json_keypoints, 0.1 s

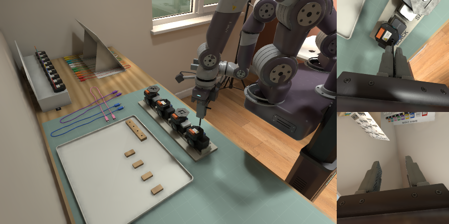R 476 142 192, 79 61 -1, -61 79 -1, 50. L 180 353 172, 0 -1 -100, 43 -90 1, 8. Base. Camera -256 793 657, 65 -44 -62, -56 -83 0
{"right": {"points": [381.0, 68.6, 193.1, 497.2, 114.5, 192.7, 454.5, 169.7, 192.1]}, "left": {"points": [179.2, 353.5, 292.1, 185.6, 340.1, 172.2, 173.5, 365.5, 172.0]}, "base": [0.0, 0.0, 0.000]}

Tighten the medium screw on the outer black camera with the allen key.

{"right": {"points": [381.4, 68.8, 193.0, 497.6, 114.8, 192.6, 454.8, 170.0, 191.9]}, "left": {"points": [178.9, 353.1, 286.8, 184.1, 344.5, 166.8, 175.0, 362.3, 166.8]}, "base": [0.1, 0.0, 0.000]}
